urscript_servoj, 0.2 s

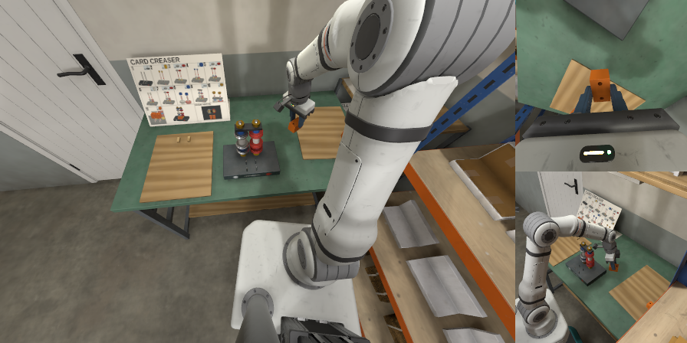R joints -10 15 113 -14 46 63, 543 47 161, 15 -14 -98, 69 72 0, 32. Torso joints 449. Base. Camera -8 156 646, 53 5 -85, 9 -100 0
servoj([-0.1745, 0.2640, 1.9637, -0.2361, 0.8045, 1.0948])
rq_move(181)
set_torso([0.449])
set_base([0.000, 0.000, 0.0000])

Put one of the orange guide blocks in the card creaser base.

servoj([-0.2112, 0.1739, 2.0668, -0.2170, 0.7773, 0.9558])
rq_move(255)
set_base([0.000, 0.000, 0.0004])
